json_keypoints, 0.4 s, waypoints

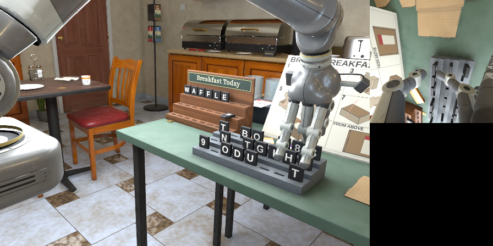R 636 -366 113, 32 -2 -95, -94 6 -32, 22, tips 0 -24 176, 30 125 157, 0 22 178, -30 118 162. Base. Camera -73 -571 340, 72 63 -29, 66 -75 1
{"arm": {"points": [597.0, -363.2, 226.8, 655.6, -367.2, 120.0, 615.8, -364.7, 106.4], "thumb": [0.0, -23.8, 175.7], "index": [30.3, 124.6, 157.1], "middle": [0.0, 21.6, 177.9], "ring": [-30.3, 118.4, 162.5]}, "base": [0.0, 0.0, 0.000]}

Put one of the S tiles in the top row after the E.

{"arm": {"points": [597.0, -363.6, 213.1, 650.9, -367.3, 104.7, 620.4, -365.4, 94.3], "thumb": [0.0, -18.8, 175.7], "index": [30.3, 124.1, 157.5], "middle": [0.0, 16.1, 177.9], "ring": [-30.3, 125.1, 156.7]}}
